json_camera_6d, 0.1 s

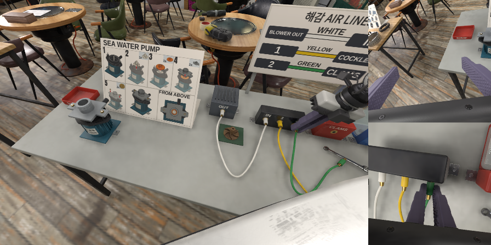R 436 22 594, -22 48 85, 93 36 3, 14. L -534 47 163, -35 -28 89, 93 -1 36, 128. Base. Head -17 50. Camera 522, 0 -64 -77
{"right": {"position": [0.436, 0.022, 0.594], "rotation": [0.290, -0.797, 0.529, 0.932, 0.361, 0.033], "gripper": 0.014}, "left": {"position": [-0.534, 0.047, 0.163], "rotation": [0.095, -0.959, -0.267, 0.932, -0.009, 0.363], "gripper": 0.128}, "base": [0.000, 0.000, 0.000], "head": [-0.292, 0.880]}

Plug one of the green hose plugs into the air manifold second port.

{"right": {"position": [0.440, 0.011, 0.601], "rotation": [0.297, -0.815, 0.497, 0.932, 0.361, 0.034], "gripper": 0.000}, "left": {"position": [-0.534, 0.047, 0.163], "rotation": [0.095, -0.959, -0.267, 0.932, -0.008, 0.363], "gripper": 0.128}, "base": [0.000, 0.000, 0.000], "head": [-0.291, 0.880]}
